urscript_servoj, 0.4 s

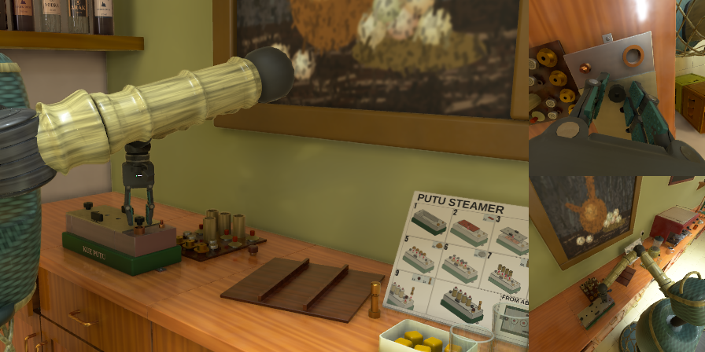R joints 105 16 71 116 -82 -71 -144, 548 125 131, -1 0 -100, -87 50 0, 37. Torso joints 726. Base. Camera -324 -1175 536, 71 68 -19, 69 -72 1
servoj([1.8379, 0.2763, 1.2410, 2.0262, -1.4370, -1.2347, -2.5078])
rq_move(172)
set_torso([0.726])
set_base([0.000, 0.000, 0.0000])

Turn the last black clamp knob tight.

servoj([1.8333, 0.2789, 1.2478, 2.0277, -1.4407, -1.2408, -2.7256])
rq_move(215)
set_base([0.000, 0.000, -0.0004])
